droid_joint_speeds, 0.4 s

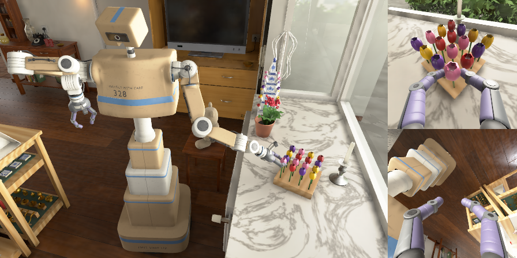R joints 120 30 -91 132 -84 37 -115, 245 -205 435, -15 -5 -99, 62 -78 -5, 36, tips 0 -27 146, 0 26 147. L joints 44 9 99 69 23 -4 50, 189 788 161, -18 81 -56, 98 22 0, 26, tips 0 22 145, 0 -21 146. Torso joints 576. Base. Camera 1269 385 1110, -82 -5 -56, -5 100 -2

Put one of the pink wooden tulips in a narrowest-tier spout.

[0.00, 0.00, 0.00, 0.00, 0.00, 0.00, 0.00, 0.72, 0.000, 0.000, 0.000, 0.000, 0.000, 0.000, 0.15, -0.18, -0.13, 0.49, 0.26, -0.17, -0.27, 0.91, 0.000, 0.000, 0.000, 0.000, 0.000, 0.000, 0.000, 0.000, 0.000, 0.000]
